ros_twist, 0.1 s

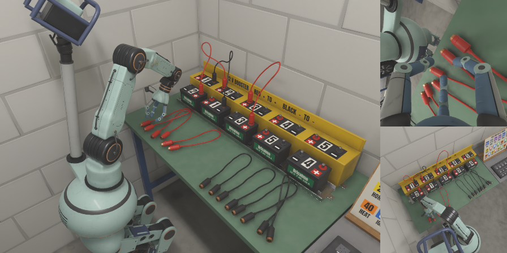R 294 177 76, -59 1 -81, 81 -2 -59, 43, tips 0 -30 147, 26 15 146, -25 14 147. Base. Camera -265 -962 949, 46 65 -61, 79 -61 -5

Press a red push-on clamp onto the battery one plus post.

twist: {linear: {x: -0.035, y: -0.004, z: -0.020}, angular: {x: 0.03, y: 0.14, z: 0.04}}
gripper: {position: 0.043}
thumb: {thumb_x: 0.000, thumb_y: 0.000, thumb_z: 0.000}
index: {index_x: 0.000, index_y: 0.000, index_z: 0.000}
middle: {middle_x: 0.000, middle_y: 0.000, middle_z: 0.000}
cmd_vel: {linear: {x: 0.000, y: 0.000}, angular: {z: 0.00}}
